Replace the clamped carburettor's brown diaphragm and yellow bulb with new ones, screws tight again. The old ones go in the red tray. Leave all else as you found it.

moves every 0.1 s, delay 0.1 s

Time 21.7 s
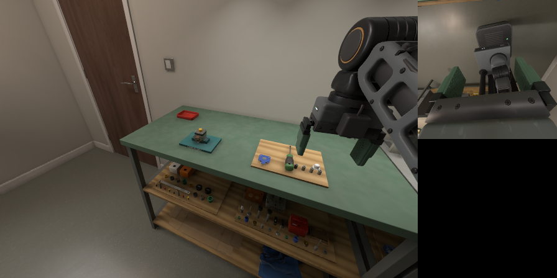C531 R560550317500600501595500468094e547542245 E519531

hold
B500500502
B500500507
B500500515
B500500523
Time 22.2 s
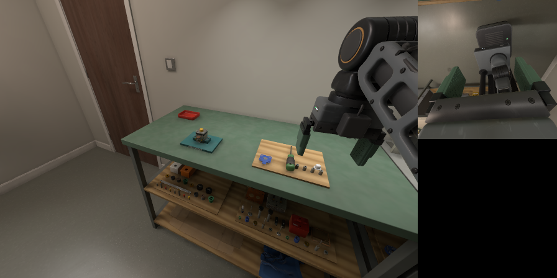C531 R560550317500600501595500468094e547542245 E518531

B500500530
B500500536
R499500500 B500500542
B500500549
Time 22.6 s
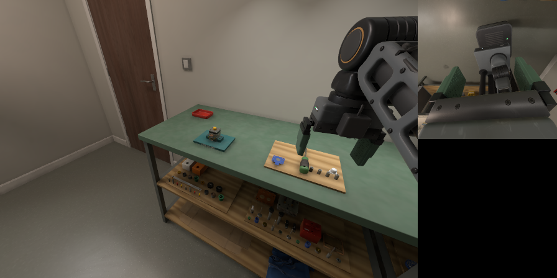C531 R560550317500600501595500468094e547542245 E519531

B500500555
B500500560
B500500564
B500500569
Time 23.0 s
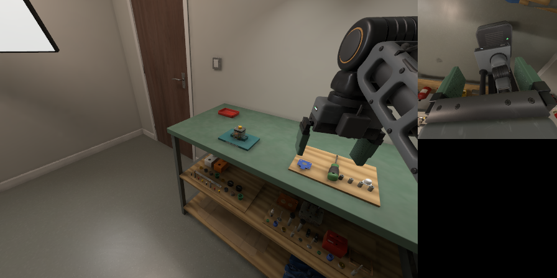C531 R560550317500600501595500468094e547542245 E519531

B500500574
B500500577
B500500580
B500500582
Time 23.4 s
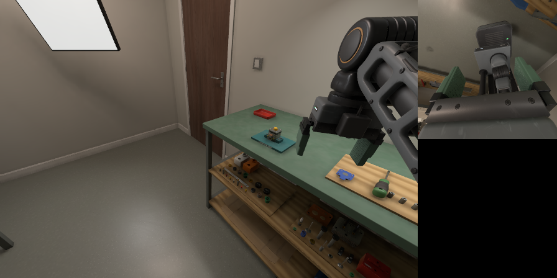C531 R560550317500600501595500468094e547542245 E519531

B500500584
B500500585
B500500586
B499500586
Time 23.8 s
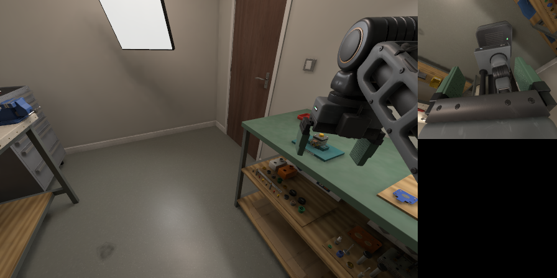C531 R560550317500600500595500468094e547542245 E519531

B499500585
R499500500 B500500583
B500500581
B500500579
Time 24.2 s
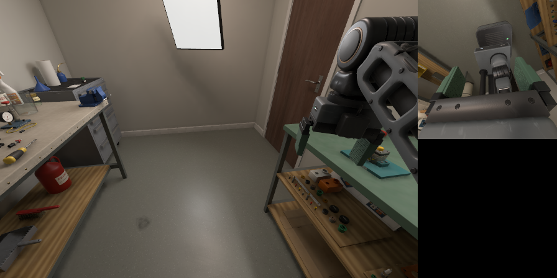C531 R559550317500600500595500468094e547542245 E519531

B500500575
R501500500 B500500571
B500500566
B500500562
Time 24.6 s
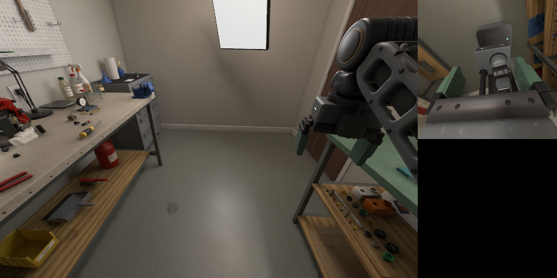C531 R560550317500600500595500468094e547542245 E519531

B500500556
B500500551
B500500544
B500500538
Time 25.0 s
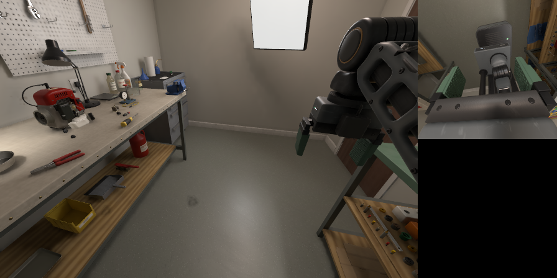C531 R560550317500600501595500468094e547542245 E519531

R501500500 B500500531
B500500524
B500500516
B500500509
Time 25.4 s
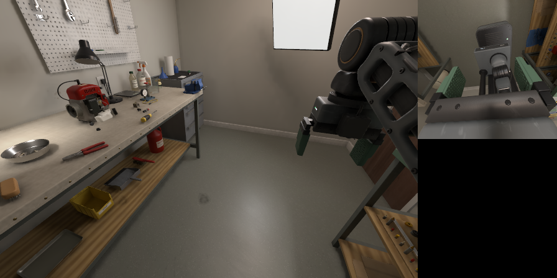C531 R560550317500600501595500468094e547542245 E519531

B502500503
B509500500
B520500499
B532500499
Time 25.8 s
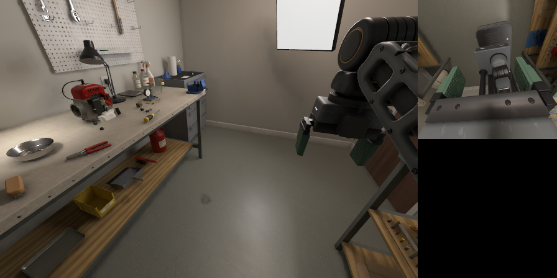C531 R560550317500600501595500468094e547542245 E519531

R501500501 B543500499
B552500500
B559500500
B563500500
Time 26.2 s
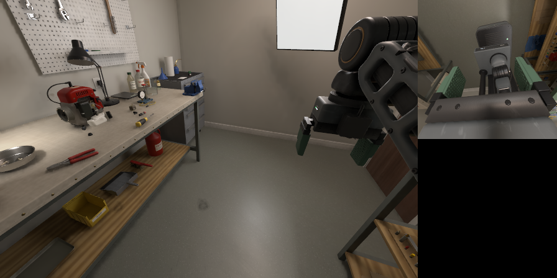C531 R560550317500600501595500468094e546542242 E519531

B565500499
B565500499
B562500499
B556500500
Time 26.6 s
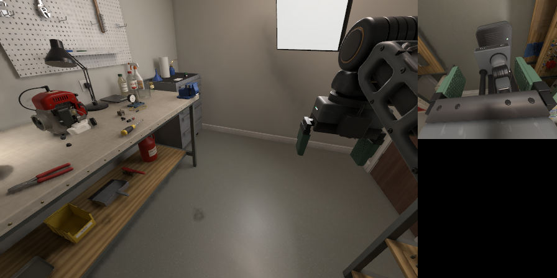C531 R560550317500600500595500468094e546542242 E519531

B548500500
B539500500
B528500500
B515500500
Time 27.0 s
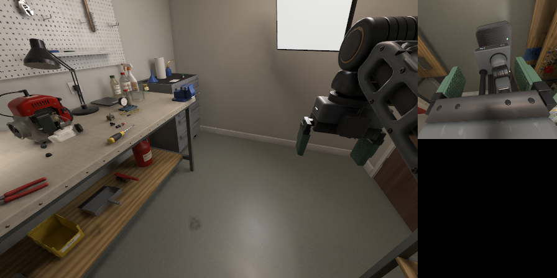C531 R560550317500600500595500468094e546542244 E518531

B505500499
B502500495
B504500488
B507500480
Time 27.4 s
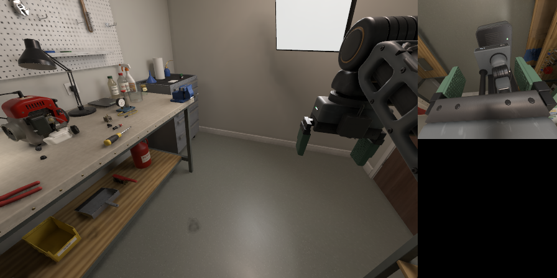C531 R560550317500600501595500468094e547542245 E519531

B509500473
B512500467
R501500500 B514499460
B516499454
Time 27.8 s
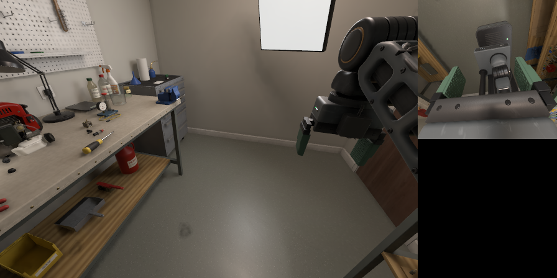C531 R560550317500600501595500468094e546542245 E519531

B518499449
B521499445
B523499439
B524498435
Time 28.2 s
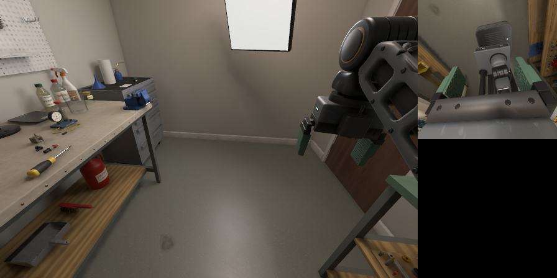C531 R560550317500600501595500468094e546542244 E519531

B525498430
R501500500 B527498428
B528498425
B529498421
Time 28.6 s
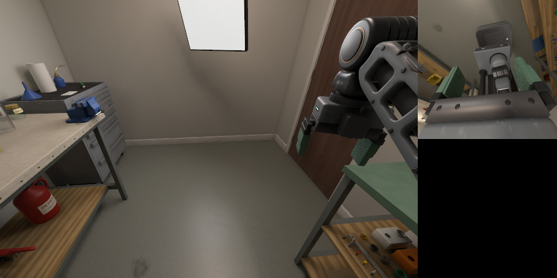C531 R560550317500600501595500468094e546542244 E519531

B530498418
B531497417
B531497416
B531497416
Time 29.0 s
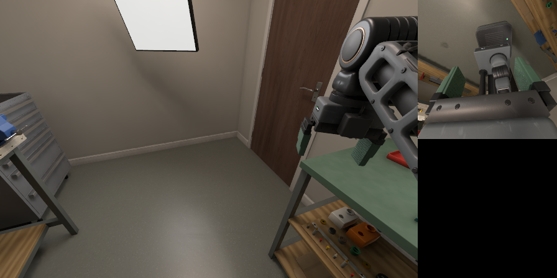C531 R560550317500600501595500468094e546542244 E519531

B531497417
B531497417
B531497418
B530497420
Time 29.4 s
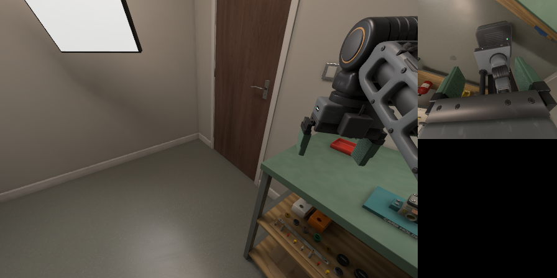C531 R560550317500600501595500468094e546542244 E519531

B529497422
B528498425
B527498428
B526498430
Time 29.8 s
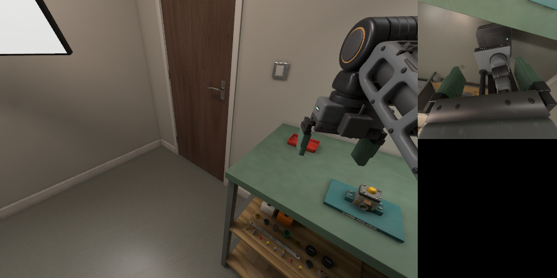C531 R560550317500600500595500468094e546542244 E519531

B524498434
B522498440
B520498445
B519498449
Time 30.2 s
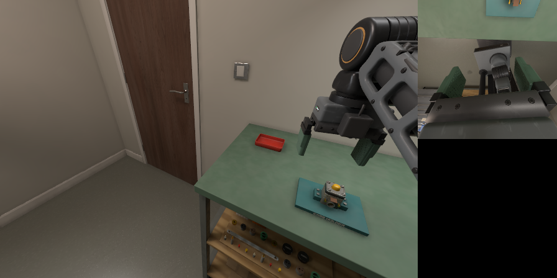C531 R560550317500600501595500468094e546542245 E519531

B517498455
B514499461
R499500500 B511499468
B509499473
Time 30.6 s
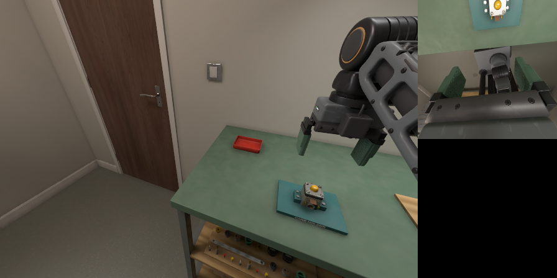C531 R560550317500600501595500468094e546542245 E518531

B507499478
B505499485
B502499492
hold
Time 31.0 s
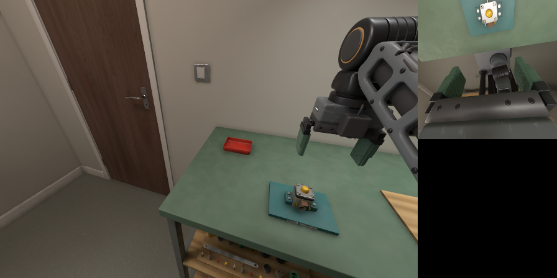C531 R560550317500600501595500468094e547542245 E518531

hold
hold
B500500500
R500498500
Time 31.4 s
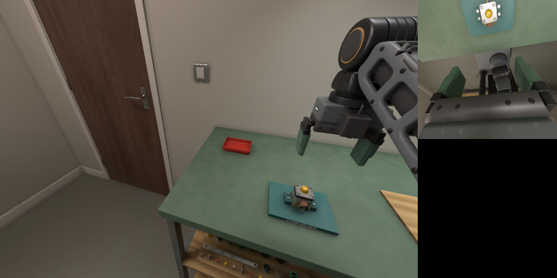C531 R560550317500600501595500468094e547542246 E519531

R500495500e500495500
R500491500e500490499
R500487500e500486499
R500483500e500483500
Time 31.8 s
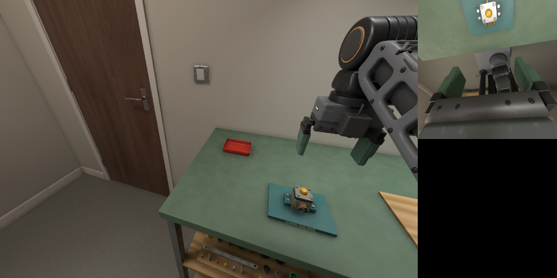C531 R560549317500600501595500468094e547543246 E519531

R500479500e500480501
R500476500e500479502
R500474500e501479503
R500477500e500479501
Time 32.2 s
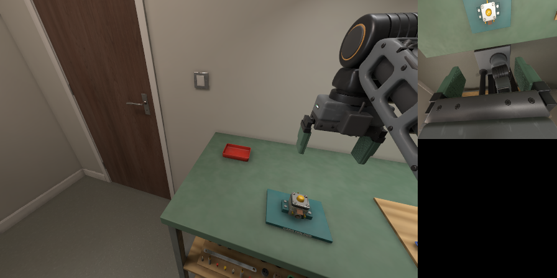C531 R560548317500600501595500468094e547544246 E519531

R500478500e500479500
R500479500e500479500
R500480500e500479499
R500480500e500479499
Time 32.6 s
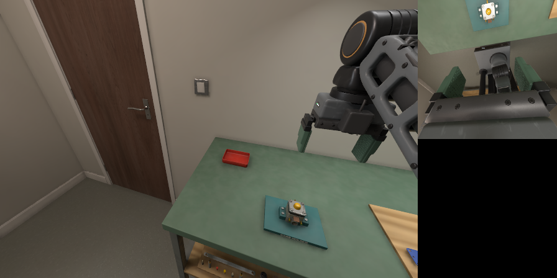C531 R560548317500600500595500468094e547544247 E519531

R500479500e500479500
R500480500e500479500
R500479500e500479500
R500479500e500479500
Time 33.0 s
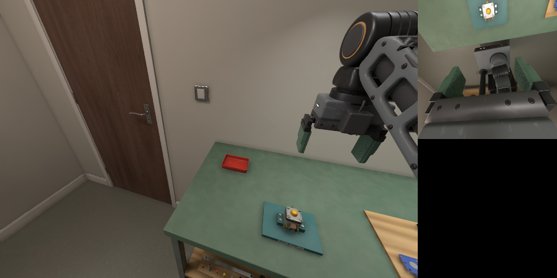C531 R560548317500600500595500468094e547544247 E519531

R501478500e500479500
R501480500e500479499
R500479500e500479500
R500479500e500479500
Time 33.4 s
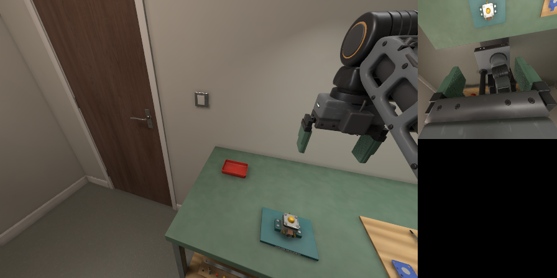C531 R560548317500600501595500468094e547544247 E519531

R500479500e500479500
R500479500e500479500
R500478500e500479500
R500479500e500479500
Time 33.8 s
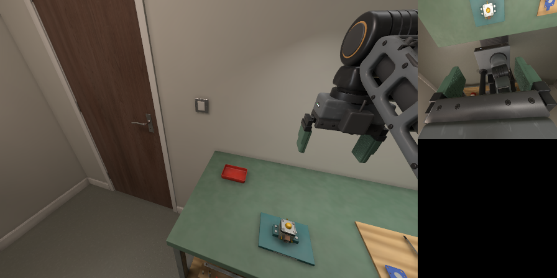C531 R560548317500600501595500468094e547544247 E519531

R500480500e500479499
R500479500e500479499
R500479500e500479500
R500480500e500479499
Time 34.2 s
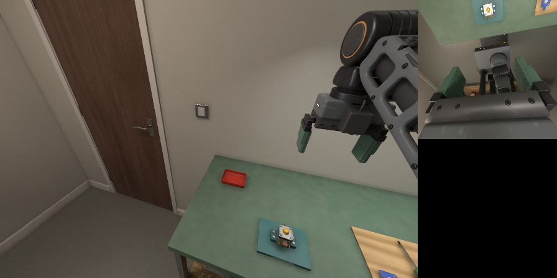C531 R560548317500600501595500468094e547544247 E519531

R500480500e500479499
R500479500e500479500
R500480500e500479499
R500484500e499479497
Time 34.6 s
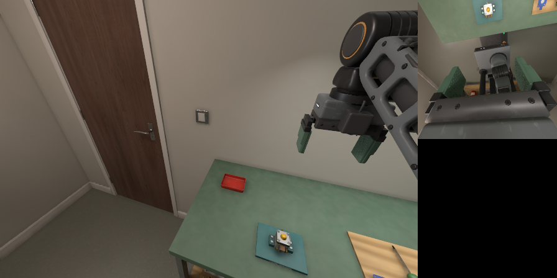C531 R560548317500600501595500468094e547544247 E519531

R500488500e499483496
R500492500e500490498
hold
hold
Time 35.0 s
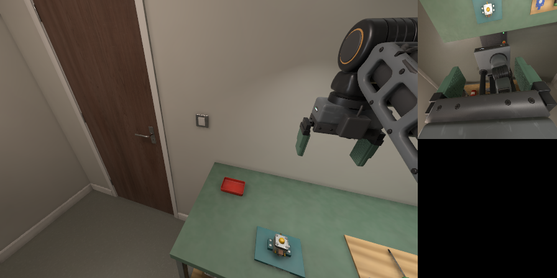C531 R560550317500600501595500468094e547543245 E519531

hold
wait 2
E491504
E468515
E435531
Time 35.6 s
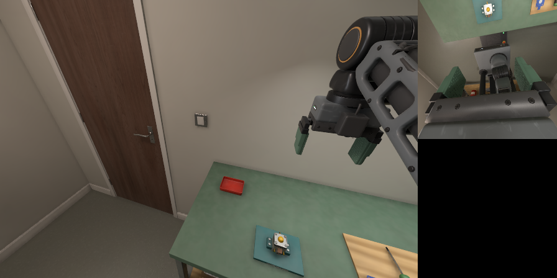C532 R558550319500600501595500469094e546542246 E517531

E407545
E394551
E402547
E429534
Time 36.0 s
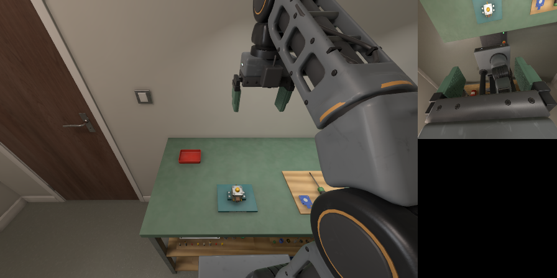C542 R521546336500600501600500506094e536538265 E496542

hold
hold
hold
hold
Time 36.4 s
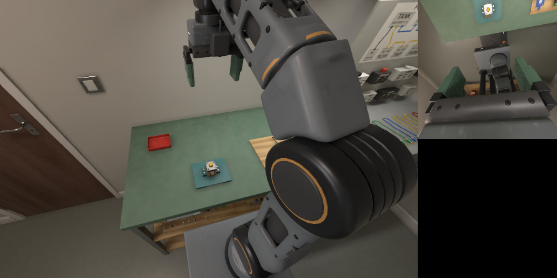C547 R501544340500600501597500524094e529537272 E485547

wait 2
R502501501500500500460
R508508503500500500460
R516516505500500500460
R526525509500500500460
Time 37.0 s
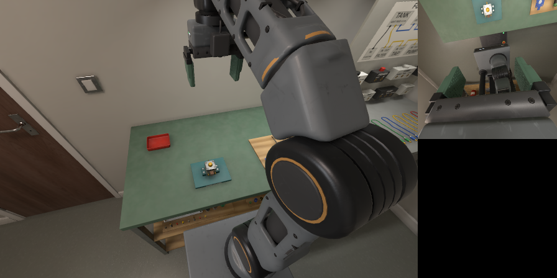C547 R502545341500600500597500524091e529536272 E485547

R533533512500500500462
R539540515
R542544515
R544545516
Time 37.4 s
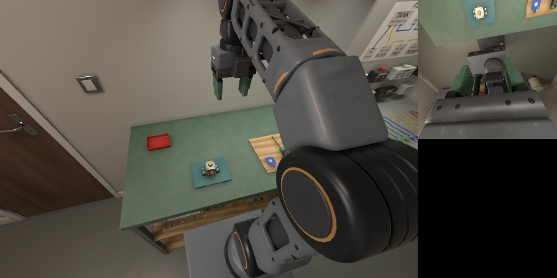C547 R516559345499600500597501525055e531537267 E485547

R544544516
R544545516500501499500
R544545516
R543545516
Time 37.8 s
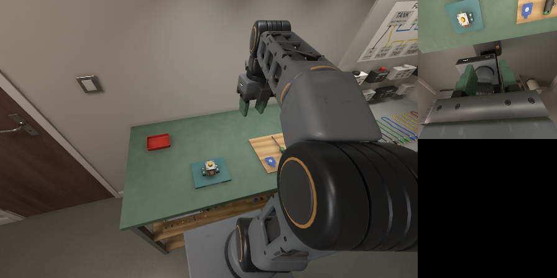C547 R534579352499600500597501524044e530537268 E485547

R543545516
R544545516
R544545517
R544545517
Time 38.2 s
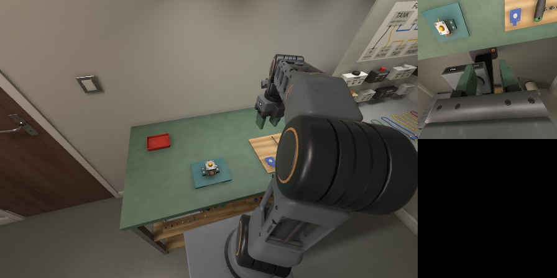C547 R553598358500600500597500524044e532537278 E485547

R543545516
R543545516500501500500
R543545516
R544546517
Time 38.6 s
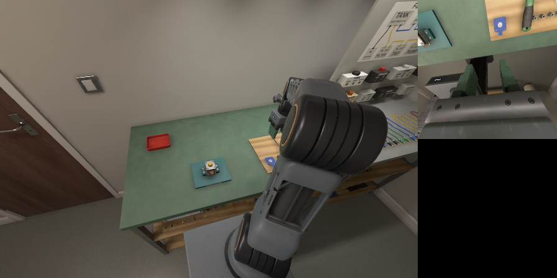C547 R572617365499600500597501523044e540540292 E485547

R544546517501500499500
R544545517
R543545516
R539544515
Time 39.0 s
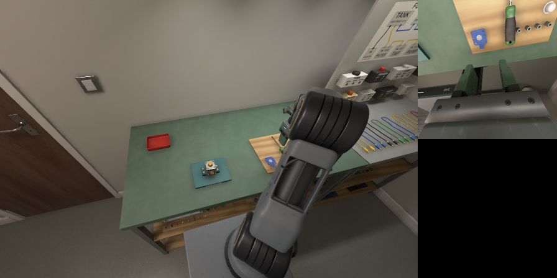C547 R591637371499600500597501523044e552549307 E485547

R532541513
R519534508
R507525503
R501513501
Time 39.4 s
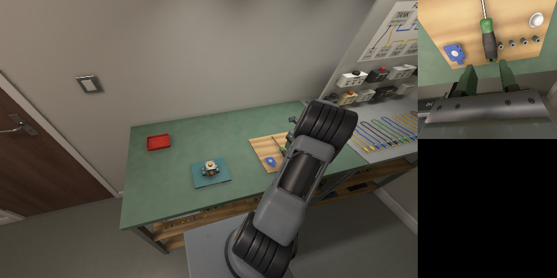C548 R604654376499600500597501523044e563561317 E485547

hold
hold
hold
R498503508500500500475
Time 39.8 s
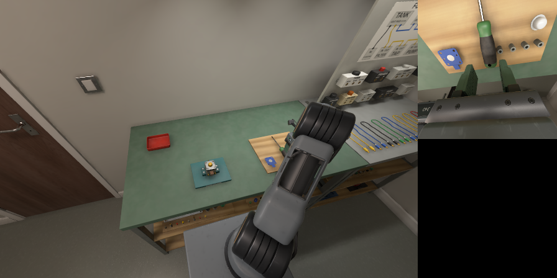C547 R604657376500600500597500523044e564563318 E485547

R496506518
R494511529
R493513537
R492515541
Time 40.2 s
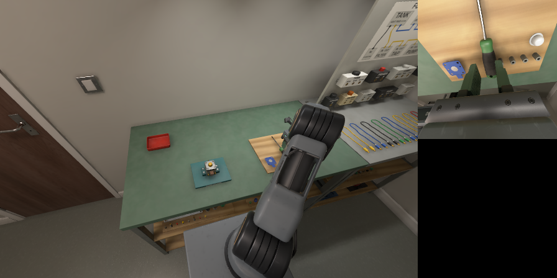C547 R603661386500600500597500523026e564567322 E485547

R493515539
R495515526
R498513513
R499508505
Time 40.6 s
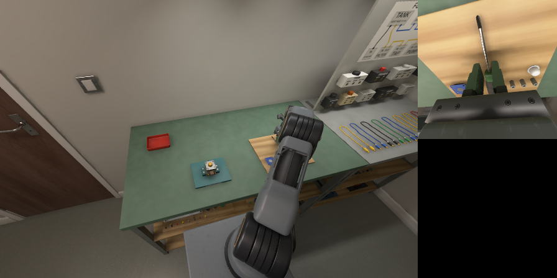C548 R600667399500600500597500523019e564580332 E485547

hold
R500500500
hold
hold
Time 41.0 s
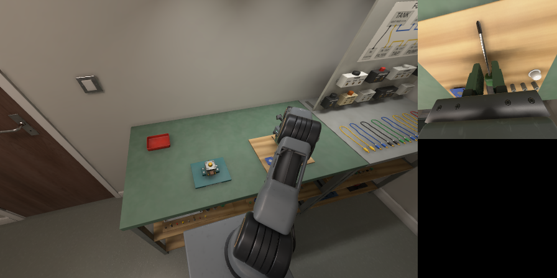C547 R600668400500600500597500523019e564582333 E485547

hold
R500506500
R500513500
R500516500
R500514500
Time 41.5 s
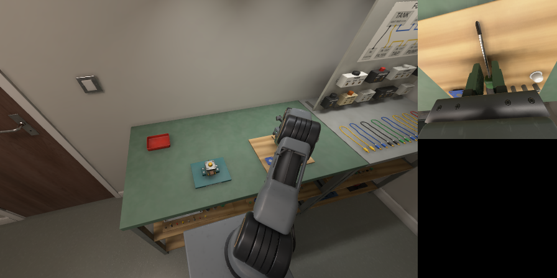C547 R600671400500600500597500523019e564584333 E485547

R500508500
hold
R500500500
hold
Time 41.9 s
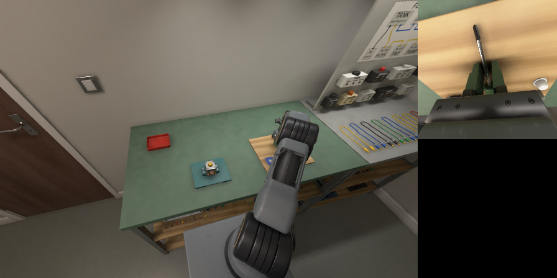C547 R600675400500600500597500523019e565586334 E485547

R500500500500501500492
hold
hold
hold
R500500500500499500496
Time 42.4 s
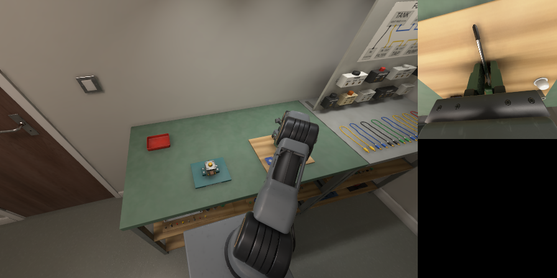C547 R600675400500600500598500522011e565586334 E485547

hold
R500500500500500500497
hold
hold
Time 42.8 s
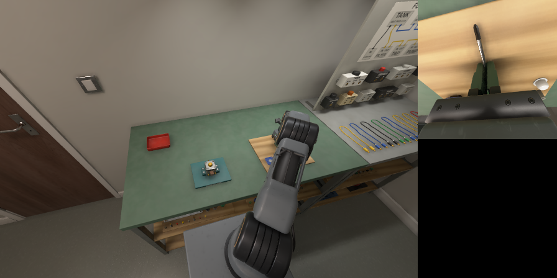C547 R600675400500600500597500523005e565586334 E485547

hold
R500499500500501500500
R500498500500503500500
R500498500500506500500
R499498499500508500500
R499499499500510500500
